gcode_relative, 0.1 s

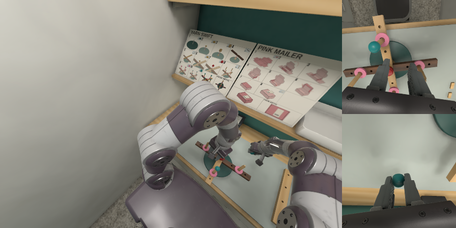R 586 -113 97, 29 9 -95, -32 95 -1, 24. L 341 55 198, 0 -1 -100, 24 97 0, 39. Base. Camera -1 54 815, 47 46 -75, 70 -72 0

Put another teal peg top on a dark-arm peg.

T1 G91 G1 X-8.9 Y14.8 Z15.5 A0.1 B-0.3 C5.1 S0.4
T2 G91 G1 X14.6 Y21.0 Z-1.1 A-0.2 B-0.6 C0.5 S38.7
